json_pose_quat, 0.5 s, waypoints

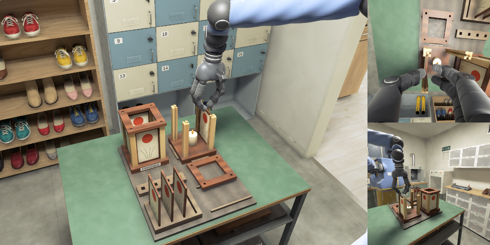R 819 -262 225, 1 8 -100, 17 98 8, 13, tips 0 -19 177, 15 17 178, -15 17 177. Base. Camera 67 369 880, 65 -46 -61, -56 -83 2
{"arm": {"position": [0.819, -0.262, 0.225], "rotation": [0.000, 0.087, 0.995, 0.038], "gripper": 0.013, "thumb": [0.000, -0.019, 0.177], "index": [0.015, 0.017, 0.178], "middle": [-0.015, 0.017, 0.177]}, "base": [0.000, 0.000, 0.000]}

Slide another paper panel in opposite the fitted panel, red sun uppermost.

{"arm": {"position": [0.710, -0.100, 0.242], "rotation": [0.002, 0.092, 0.995, 0.035], "gripper": 0.014, "thumb": [0.000, -0.018, 0.176], "index": [0.015, 0.018, 0.178]}, "base": [0.000, 0.000, -0.001]}
